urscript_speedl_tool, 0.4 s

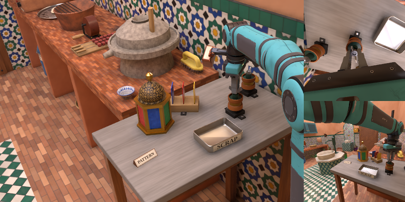R 239 726 1156, 0 100 0, -46 0 -89, 19. Camera 843, -6 54 84, 99 11 0

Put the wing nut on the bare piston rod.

speedl(in_tool([-0.001, 0.001, 0.000, 0.00, 0.00, 0.06]), a=5)
rq_move(254)
